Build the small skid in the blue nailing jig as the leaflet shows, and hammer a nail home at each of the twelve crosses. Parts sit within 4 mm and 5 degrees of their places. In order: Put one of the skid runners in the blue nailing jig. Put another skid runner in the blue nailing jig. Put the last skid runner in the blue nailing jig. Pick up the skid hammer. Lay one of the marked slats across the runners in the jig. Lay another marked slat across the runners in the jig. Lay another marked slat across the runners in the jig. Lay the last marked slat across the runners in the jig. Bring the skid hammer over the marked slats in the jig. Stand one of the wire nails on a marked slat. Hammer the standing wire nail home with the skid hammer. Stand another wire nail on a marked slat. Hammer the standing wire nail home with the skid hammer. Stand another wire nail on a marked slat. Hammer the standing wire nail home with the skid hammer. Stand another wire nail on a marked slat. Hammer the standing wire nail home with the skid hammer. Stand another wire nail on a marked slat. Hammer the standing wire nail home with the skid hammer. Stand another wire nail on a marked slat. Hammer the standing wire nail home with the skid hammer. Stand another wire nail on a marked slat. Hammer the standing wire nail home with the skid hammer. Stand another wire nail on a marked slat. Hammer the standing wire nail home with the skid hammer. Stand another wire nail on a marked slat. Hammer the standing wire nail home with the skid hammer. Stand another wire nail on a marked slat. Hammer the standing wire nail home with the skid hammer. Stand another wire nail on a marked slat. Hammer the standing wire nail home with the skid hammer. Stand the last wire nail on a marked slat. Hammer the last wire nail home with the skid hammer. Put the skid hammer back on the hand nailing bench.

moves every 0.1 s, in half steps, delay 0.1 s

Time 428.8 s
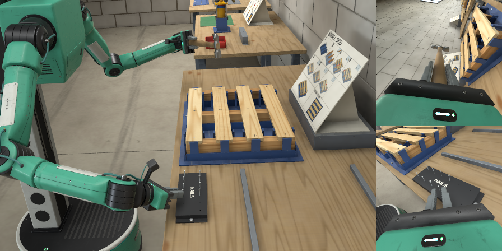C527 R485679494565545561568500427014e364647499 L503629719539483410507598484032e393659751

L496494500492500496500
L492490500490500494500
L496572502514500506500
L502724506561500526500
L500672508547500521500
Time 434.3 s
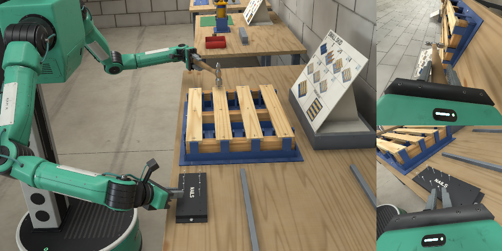C527 R484678494565545561568500427014e364646499 L506660721540504408498600504042e394656753

L496466494504500502500e500492512
L492660504559500522500e491480532
L492554504518500508500
L496320498449500479500
L496314494451502481500
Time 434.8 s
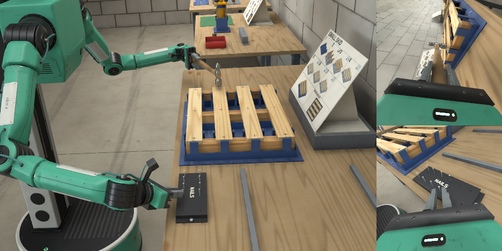C527 R484678494565545561568500427014e364646499 L506649720540497409501600497035e393657752

L492410500480502491500
hold
hold
L486504482
L471508457498500498500
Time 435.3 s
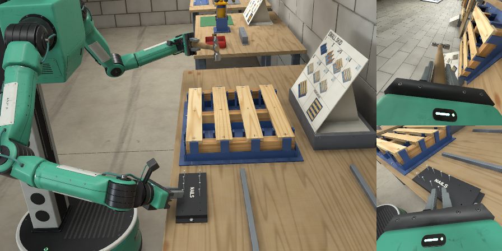C527 R485679494565545561568500427014e364646499 L505632720539483410506598484032e395659750

L456514435502500500500
L446516425502500500500
L442520422502502500500e446522483
L444520420502502500500e448518485
L444520420502502502500e449518479
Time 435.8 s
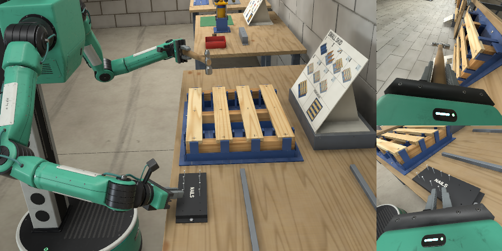C527 R484679494565545561568500427014e364646499 L493637700541491409504600491032e382664747

L442520422502502502500e451518475
L444522422502502500500e453518473
L448526427500502500500e457516471
L460538445498502500500e463516469
L473548465498502498500e471516467
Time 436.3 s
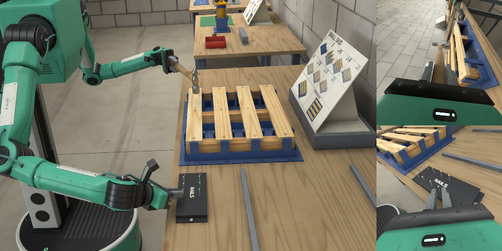C527 R485679494565545561568500427014e364646499 L479645679541499409500600499032e368667744

L486548482e481516469
L494538494494500500500e489512472
L502522502490500508500e500508484
L506504504486500516500e508502494
L510498506485500524500
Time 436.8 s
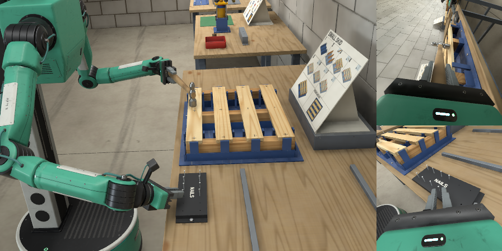C527 R485679494565545561568500427014e364646499 L477656676541499409495600497032e363669739

L512496508485500528500
L512498508483500530500
L512498508483500530500
L512498508483500532500
L514500508483500532500
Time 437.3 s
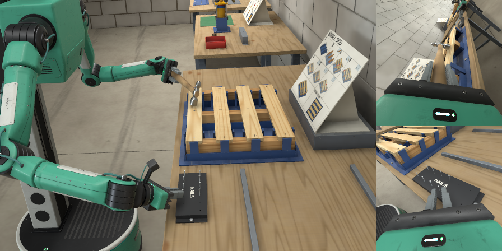C527 R485679494565545561568500427014e364646499 L481656677541500409467593485032e367667742

L514502508481500533500
L514504508481500535500
L514502508483500534500
L512504508483500532500
L510508508483500532500
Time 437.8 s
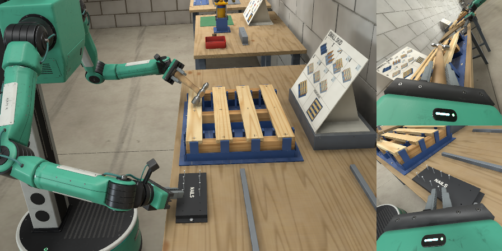C527 R485679494565545561568500427014e364646499 L485657679540500408438574473032e372665746

L510508508485500534500
L512508508485500534500
L510510508485500534500
L508512506485500534500
L508512506487500534500
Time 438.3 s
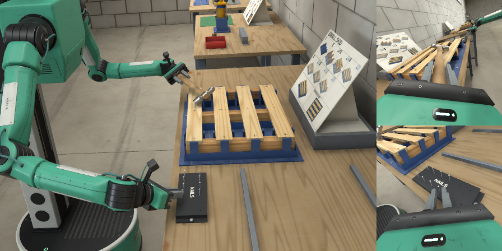C527 R485679494565545561568500427014e364646499 L488660681539500408418545465032e375664748

L508514506487500534500
L506514504487500534500
L504514504487500534500
L502514504487502532500
L502510502489502528500
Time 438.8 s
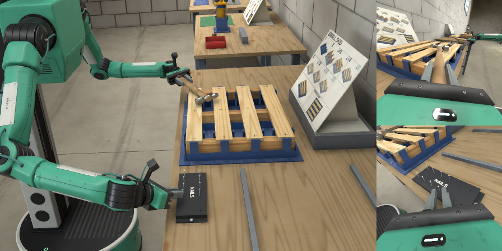C527 R485679494565545561568500427014e364646499 L490665681539500408408510461032e378662750

L500506502493502524500
L500508502494502514500
hold
L498504500498500500500
hold
